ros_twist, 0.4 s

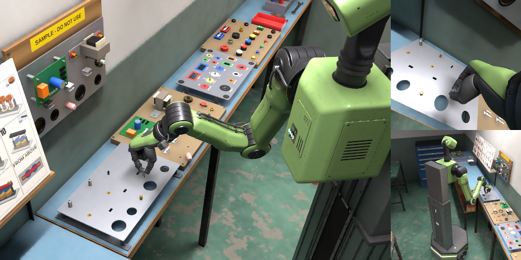R 426 -262 63, -2 11 -99, 78 -61 -8, 0, tips 16 34 124, 17 55 126, 6 44 68, -10 41 61. Base. Camera 555 703 1011, -21 -75 -63, -98 21 8

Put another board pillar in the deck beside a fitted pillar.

twist: {linear: {x: 0.215, y: 0.152, z: 0.000}, angular: {x: -0.14, y: -0.09, z: 1.07}}
gripper: {position: 0.000}
thumb: {thumb_x: 0.000, thumb_y: 0.003, thumb_z: -0.001}
index: {index_x: 0.000, index_y: 0.000, index_z: 0.000}
middle: {middle_x: 0.000, middle_y: 0.000, middle_z: 0.000}
ring: {ring_x: 0.000, ring_y: 0.000, ring_z: 0.000}
cmd_vel: {linear: {x: 0.000, y: 0.000}, angular: {z: 0.000}}
